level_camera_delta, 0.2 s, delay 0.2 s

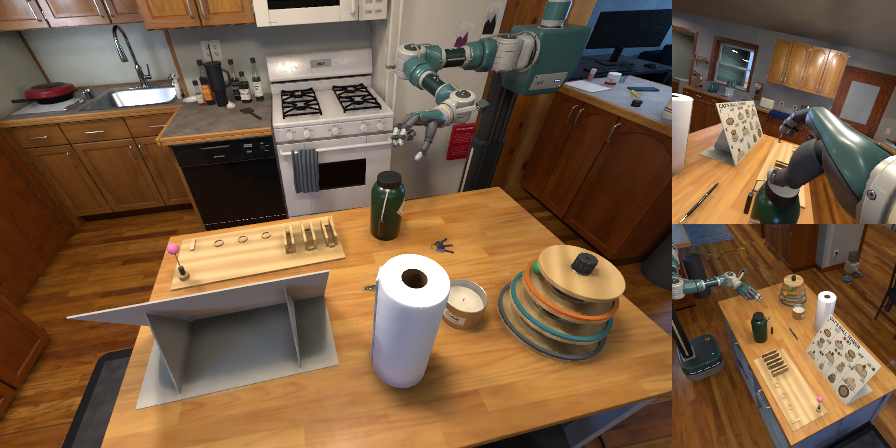R 179 370 747, -46 67 -58, -77 -63 -12, 60, tips 15 10 124, 24 85 125, 7 84 125, -10 40 66, -22 39 59. Base. Camera 667, -2 64 77, 100 4 0

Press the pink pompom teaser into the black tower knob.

R500500500500500500501t500500500i500500500m500500500r500500500l500500500 B501437499
